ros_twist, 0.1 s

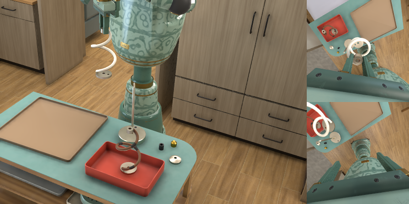R 285 23 518, 0 0 -100, 0 -100 0, 110. L 428 160 513, 0 0 -100, -35 -94 0, 26. Base. Camera 1405 1222 1108, -66 -53 -54, -66 75 6

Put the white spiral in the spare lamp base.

right_twist: {linear: {x: 0.000, y: 0.000, z: 0.000}, angular: {x: 0.00, y: 0.00, z: 0.00}}
right_gripper: {position: 0.110}
left_twist: {linear: {x: -0.097, y: 0.163, z: 0.019}, angular: {x: 0.00, y: 0.00, z: 0.00}}
left_gripper: {position: 0.015}
cmd_vel: {linear: {x: 0.000, y: 0.000}, angular: {z: 0.00}}
